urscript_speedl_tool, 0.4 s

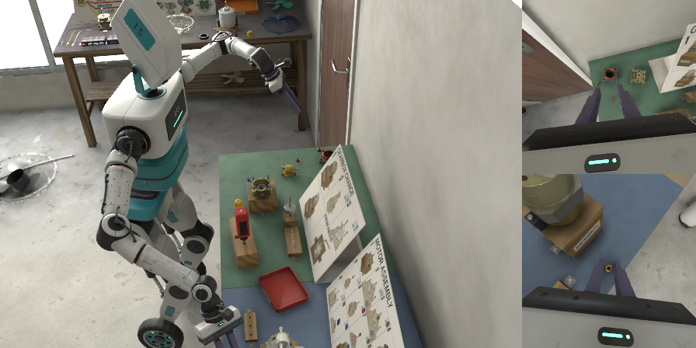R -136 1431 875, 29 86 -41, -82 0 -57, 24. L 91 1178 1857, 53 85 -1, -3 0 -100, 40. Base. Camera 1456, -3 63 77, 100 4 0

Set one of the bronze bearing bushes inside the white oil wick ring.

speedl(in_tool([0.011, 0.000, -0.019, 0.00, 0.00, 0.00]), a=5) # right
rq_move(235) # right
speedl(in_tool([0.000, 0.000, 0.000, 0.00, 0.00, 0.00]), a=5) # left
rq_move(175) # left
set_base([0.000, 0.000, 0.000])
